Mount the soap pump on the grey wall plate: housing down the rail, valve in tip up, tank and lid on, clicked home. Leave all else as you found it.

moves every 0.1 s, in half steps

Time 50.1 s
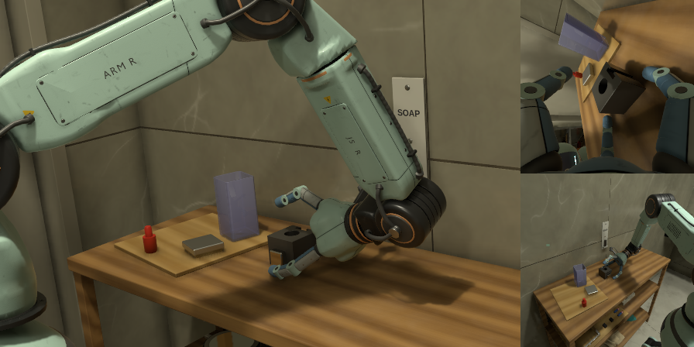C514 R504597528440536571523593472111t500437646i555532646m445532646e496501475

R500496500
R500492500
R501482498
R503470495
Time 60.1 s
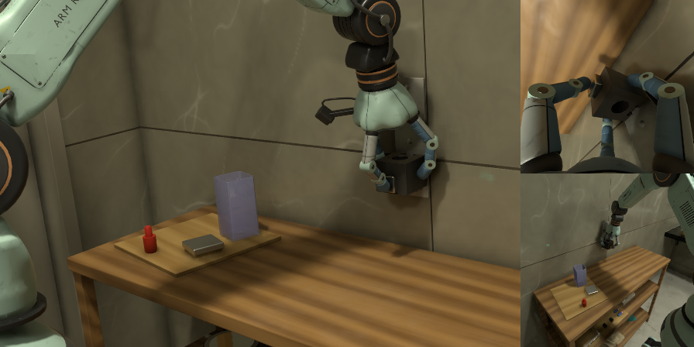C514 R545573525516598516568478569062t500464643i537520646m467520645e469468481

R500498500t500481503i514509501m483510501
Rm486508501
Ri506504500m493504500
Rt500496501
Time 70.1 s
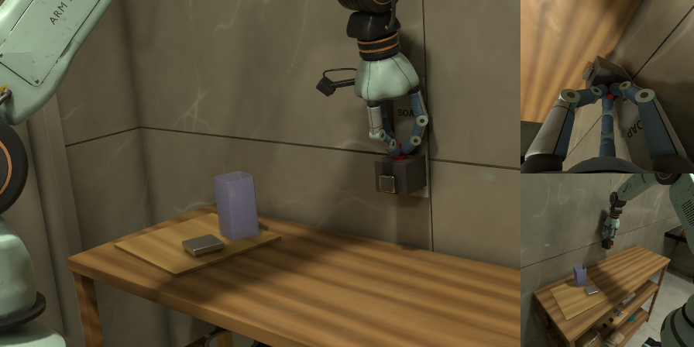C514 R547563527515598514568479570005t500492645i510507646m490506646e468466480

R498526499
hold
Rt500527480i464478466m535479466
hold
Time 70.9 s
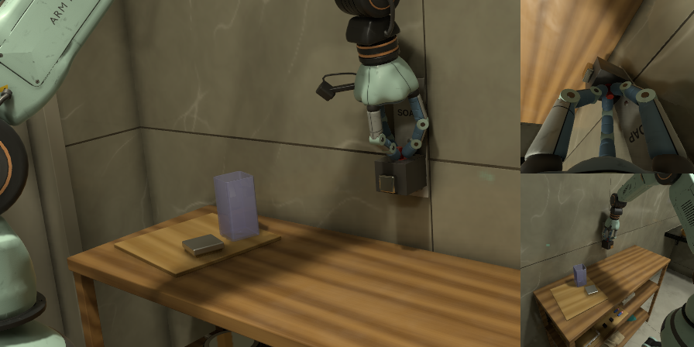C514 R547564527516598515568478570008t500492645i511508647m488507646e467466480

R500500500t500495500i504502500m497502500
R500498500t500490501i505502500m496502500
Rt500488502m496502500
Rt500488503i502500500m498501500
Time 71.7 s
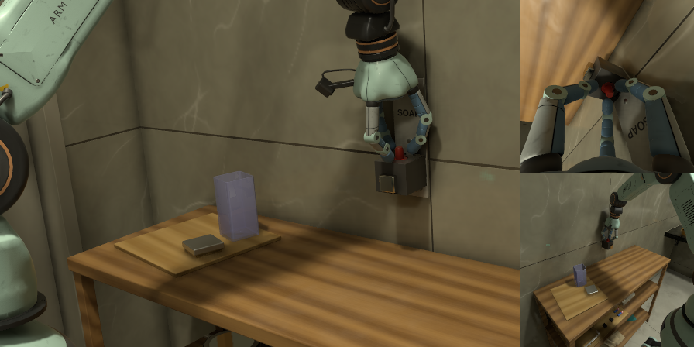C514 R546562526515598515568479570039t500469647i522513647m478513646e466465479

R452478502502506497500t500460497i531518500m468518500
R433492528502508497500t500481500i524514500m476514500
R420502546502510497500t500497502
R416508553505512496500t500504502
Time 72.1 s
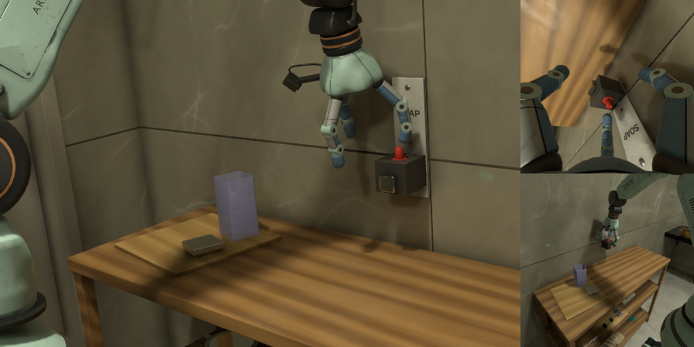C514 R532560531519597515571476566109t500434646i552530647m448530647e457458479

R413510553505512496500
R412510555505512496500
R412510555505514496500
R412510555505514496500
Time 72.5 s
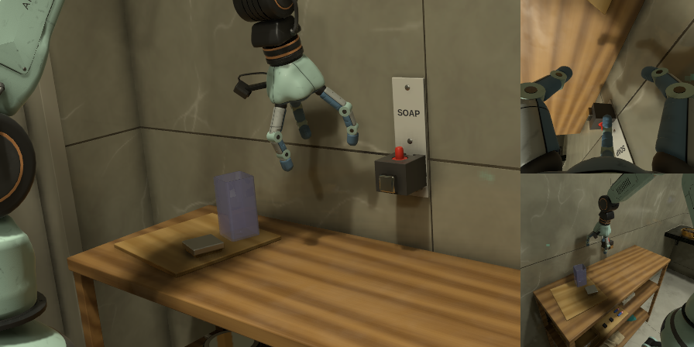C514 R514562543524596517576470558109t500437647i554531647m446531647e447455481

R412510555505512496500
R413510553505512496500
R413512553505512496500
R416516553505512496500
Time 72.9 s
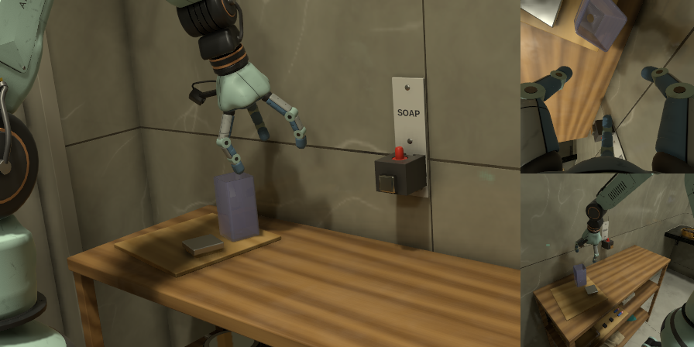C514 R494564556530594518580465549109t500437647i554531647m446531647e441454484

R431524543502510497500
R445528535502508497500
R462524526
R475518515502502501500
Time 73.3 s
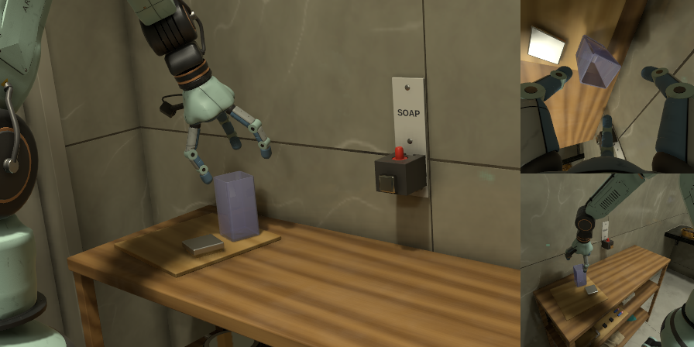C514 R482569564534593517581462544109t500437647i554531647m446531647e438456490

R489508507
R496502502
hold
hold
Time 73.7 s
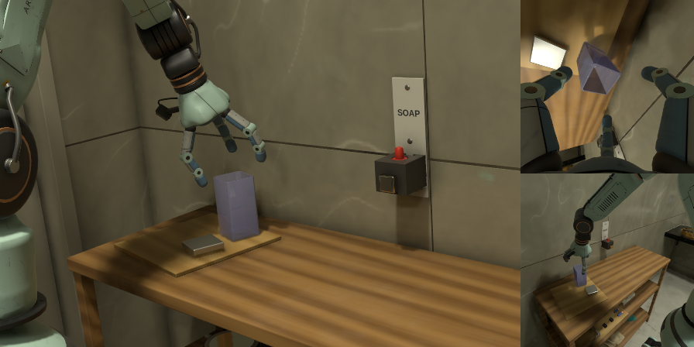C514 R480570565533593517582463544109t500437647i554531647m446531647e437457491

R501522498t500509500i496498500m505497500
R499546497t500515500i490495500m510494500
R500552500i490494500m510494500
R500546500t500506500i490494500m510494500
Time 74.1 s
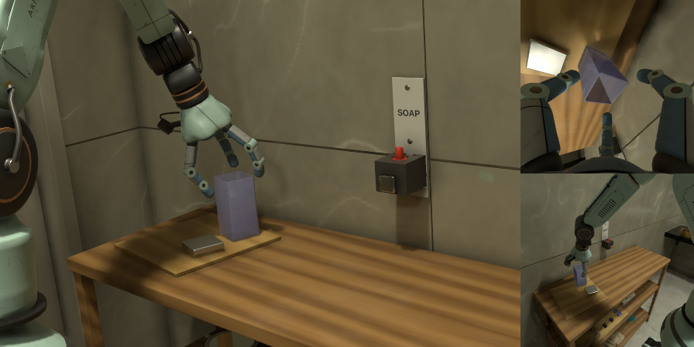C514 R480578565533593517582463544089t500450647i546527647m454527647e439459495

R499538497t500502500i490494500m510494500
R498528499t500502500i490494500m510494500
R500514500t500507500i490494500m510494500
Rt500512500i495497500m504497500
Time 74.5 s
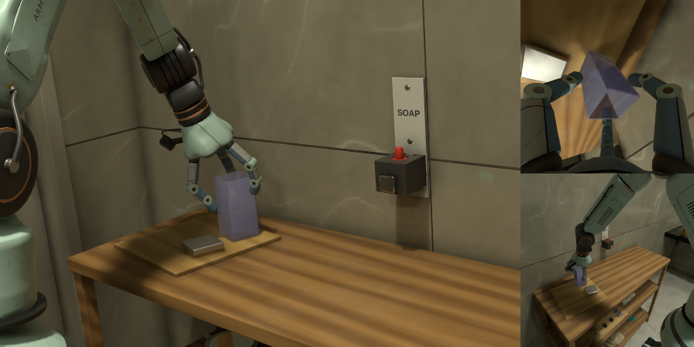C514 R480584565533593517582463544069t500453647i535520647m465520647e440462498

Rt500512500i499500500m501500500
Rt500501499i493497498m506497498
Rt500509497i479488493m521489493
Rt500522491i464479482m535480482
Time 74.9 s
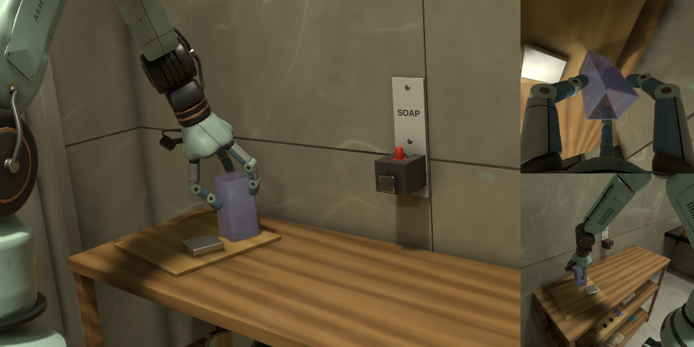C514 R480584565533593517582463544061t500461646i534518646m466518646e440462498

Rt500531487i458477475m542478476
Rt500530488i459479476m541480477
R500498500
R500482500t500528489
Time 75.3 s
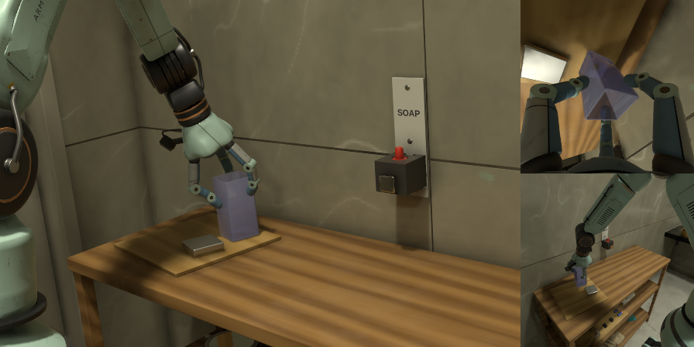C514 R480584565533593517582463544057t500463645i533516646m468516645e440462498

R503466499
R514450492501498498500i459480477
R527442481500496500500
R550442467500492500500
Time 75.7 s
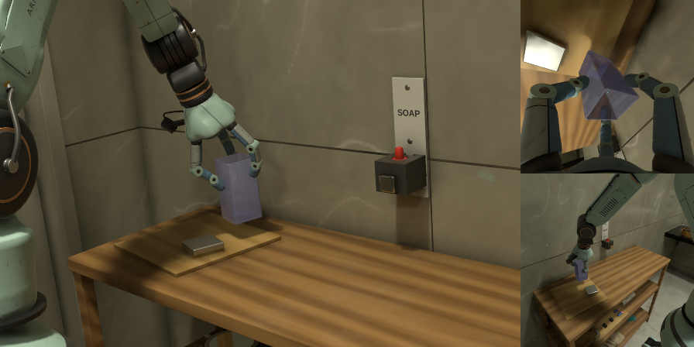C514 R483574563533593518581462545057t500463645i533516646m468516645e439457492

R570446455500490500500
R580444450499490502500
R580444450499488502500
R580446450498488499500
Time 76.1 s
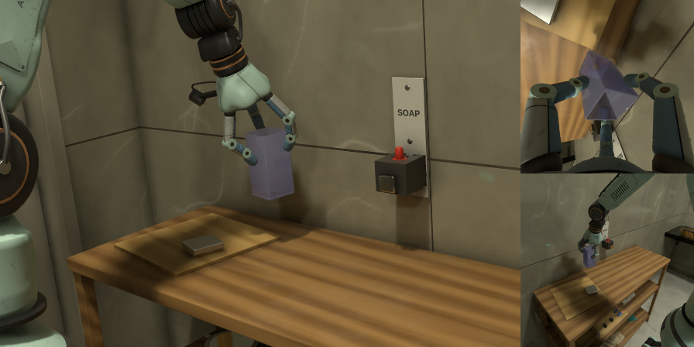C514 R499562552530593521578463551057t500463645i533516646m468516645e441453481

R579446452498488499500
R579444452500488500500i458481476m541481477
R580446450500488500500
R579446449498488499500
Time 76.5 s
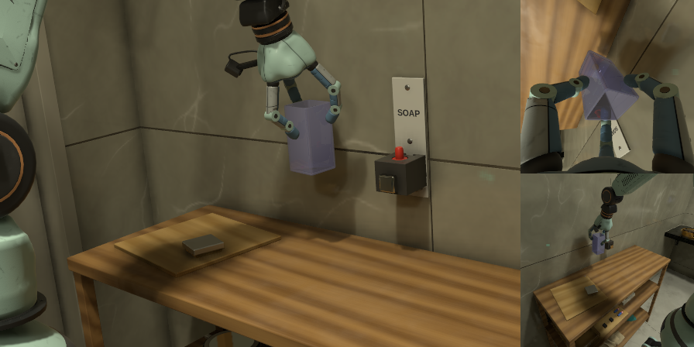C514 R517550541528593523573463558057t500463645i533517646m468516645e443451474

R579446449498488499500
R579446452498488499500
R578450453498488499500
R573470462500490500500
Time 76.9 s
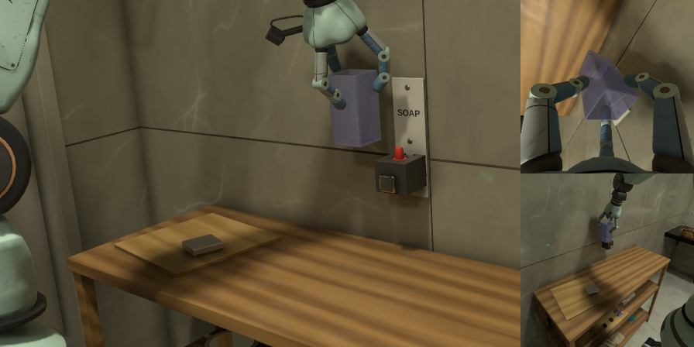C514 R534538530526593525567464565057t500463645i533517646m468516645e448451471

R564490475500494500500
R549502484499496497500
R534506490499496497500
R516504496
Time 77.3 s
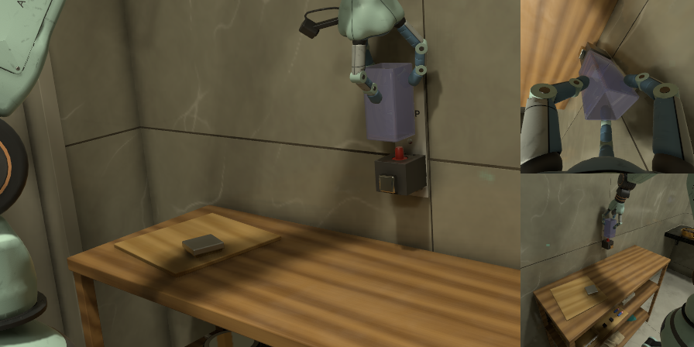C514 R545537525525593526564464568057t500463645i533517646m468516645e455455472

R505500499
hold
hold
R505508507
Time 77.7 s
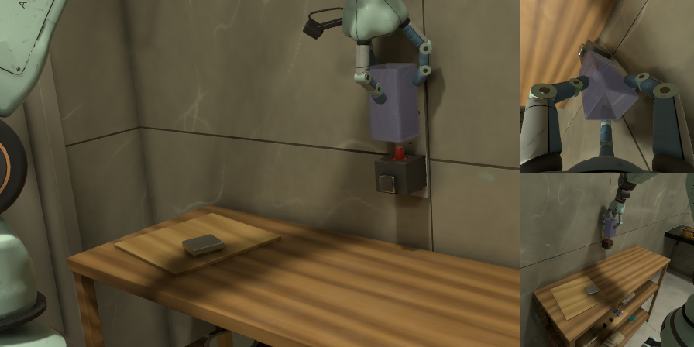C514 R546538525525593526564464568057t500463645i533517646m468516645e455455472

R511514513
R510516511
R506512506500498500500i458481476m542482477
R502512504
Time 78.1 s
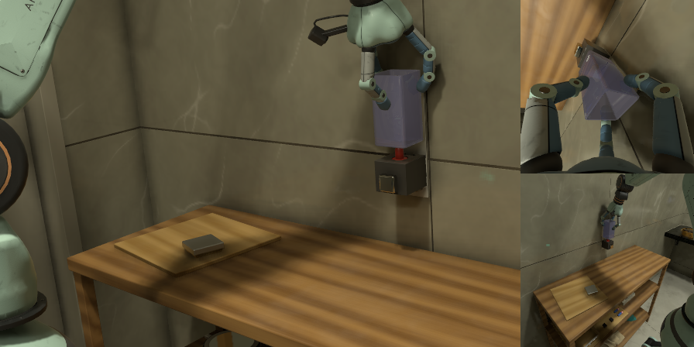C514 R547541527525593526564464568057t500463645i533517646m468516645e458457473

R502512501
R500514500
R500516500
R500518500
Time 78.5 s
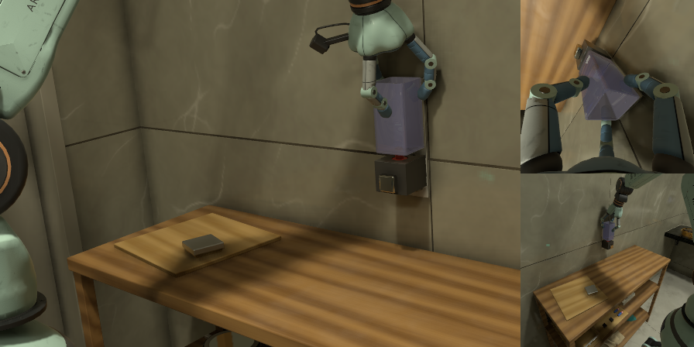C514 R548544527525593526564464568057t500464645i533517646m468516645e459458474

R500518500
R498518499
R498518499
R499522497
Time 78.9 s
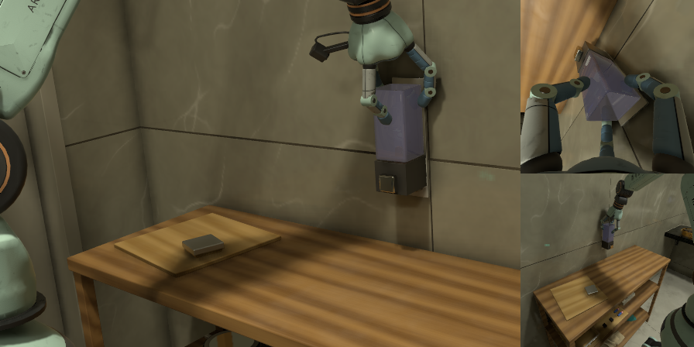C514 R547546527526593526563463568057t500465644i533518646m468518645e459458474

R501528498499500502500
R500534500i459477476m540477477
R500536500
hold
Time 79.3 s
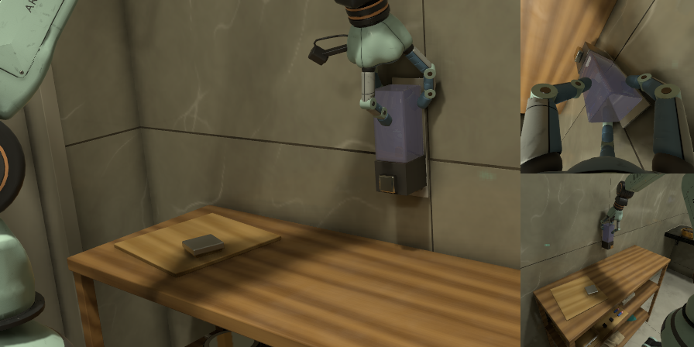C514 R547547527526593527563462568057t500467643i533520645m468519645e459458474

hold
R500524500499500502500t500518494i467480485m532481485
R500514500500500500500t500506498i488493497m512493497
R500508500t500499500i501500500m500500501
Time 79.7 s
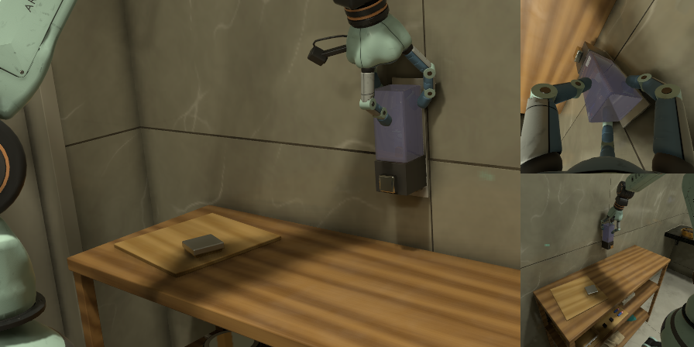C514 R547547527527592528563461567058t500467644i533520646m468520645e458457474

R500502500t500497500i502501500m498501500
Rt500495500i503502500m497502500
Rt500489502i506503500m493503500
R500500500i506503501m493503501
